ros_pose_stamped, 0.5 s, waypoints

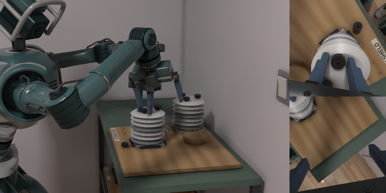R 435 -325 241, 33 22 -92, 87 -46 20, 110. L 437 -120 154, 1 0 -100, -58 81 0, 34. Base. Camera 77 -1545 582, 24 94 -25, 97 -24 0
right_pose: {position: {x: 0.4350, y: -0.3254, z: 0.2405}, orientation: {x: -0.829, y: -0.521, z: -0.203, w: 0.008}}
right_gripper: {position: 0.1100}
left_pose: {position: {x: 0.4373, y: -0.1204, z: 0.1539}, orientation: {x: -0.307, y: 0.952, z: -0.001, w: 0.005}}
left_gripper: {position: 0.0337}
base: {forward: 0.0000, left: 0.0000, turn_left: 0.000}

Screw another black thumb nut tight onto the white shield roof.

right_pose: {position: {x: 0.4350, y: -0.3257, z: 0.2408}, orientation: {x: -0.829, y: -0.521, z: -0.204, w: 0.007}}
left_pose: {position: {x: 0.4368, y: -0.1208, z: 0.1534}, orientation: {x: -0.795, y: 0.607, z: -0.005, w: 0.001}}
base: {forward: 0.0000, left: 0.0001, turn_left: 0.000}
